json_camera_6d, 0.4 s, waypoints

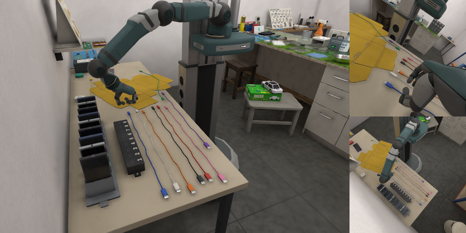R -228 -54 1031, -12 77 63, 93 -13 34, 6, tips 17 32 107, 18 62 108, 6 43 74. Base. Camera 556, 0 -86 -51
{"arm": {"position": [-0.228, -0.054, 1.031], "rotation": [-0.338, -0.628, 0.701, 0.933, -0.125, 0.337], "gripper": 0.006, "thumb": [0.017, 0.032, 0.107], "index": [0.018, 0.062, 0.108], "middle": [0.006, 0.043, 0.074]}, "base": [0.000, 0.000, 0.000]}

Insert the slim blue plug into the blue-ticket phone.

{"arm": {"position": [-0.228, -0.036, 1.041], "rotation": [-0.337, -0.628, 0.702, 0.933, -0.124, 0.337], "gripper": 0.006, "thumb": [0.017, 0.032, 0.107], "index": [0.017, 0.062, 0.108], "middle": [0.006, 0.043, 0.075]}, "base": [0.000, 0.000, 0.000]}
